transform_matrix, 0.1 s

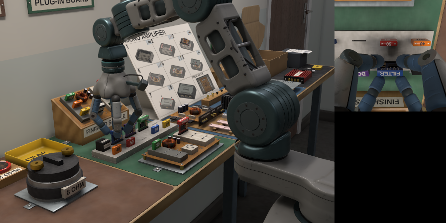R 640 -114 59, 1 0 -100, 77 63 1, 35, tips 0 -27 157, 27 0 158, 0 27 157, -27 0 157. Base. Camera 12 727 450, 46 -83 -32, -88 -48 -2
matrix: -0.632 0.775 0.007 0.640 0.775 0.632 0.005 -0.114 -0.001 0.009 -1.000 0.059; gripper: 0.035; thumb: 0.000 -0.027 0.157; index: 0.027 0.000 0.158; middle: 0.000 0.027 0.157; ring: -0.027 0.000 0.157
base: 0.000 0.000 0.000

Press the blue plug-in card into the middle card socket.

matrix: -0.632 0.775 0.009 0.640 0.775 0.632 0.005 -0.114 -0.002 0.010 -1.000 0.059; gripper: 0.014; thumb: 0.000 -0.016 0.157; index: 0.015 0.000 0.158; middle: 0.000 0.017 0.158; ring: -0.016 0.000 0.158
